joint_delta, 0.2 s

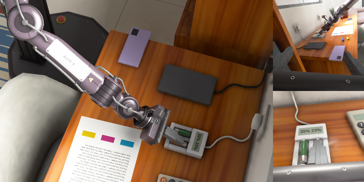R joints 33 43 -48 42 -8 4 -120, 678 -479 45, 82 -1 -57, -1 -100 0, 0. L joints 23 71 -80 110 19 32 -154, 392 109 190, 43 -90 -7, -86 -39 -33, 110. Torso joints 789. Camera 724 -1030 1333, -15 46 -88, 95 32 0

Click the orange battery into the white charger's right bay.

R467567508619473467523540 L499504499505502499498500
